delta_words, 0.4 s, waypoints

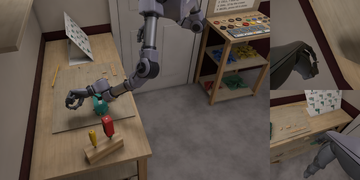R 47 796 1395, 11 82 -56, -83 39 41, 96, tips 15 -12 123, 26 105 124, 5 106 125, -16 106 122, -40 102 103. L -391 857 787, -44 26 -86, 89 3 -45, 0, tips 15 -37 108, 22 -55 109, 5 -44 68, -11 -41 61, -27 -39 55. Base. Camera 1846, -2 68 73, 100 4 0

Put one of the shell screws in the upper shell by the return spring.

R right 0 tipaway 0 L right 36 down 9 away 109 tipaway 9 cw 23 tipleft 4t501498500i500502499m500500501r500500500l500500500
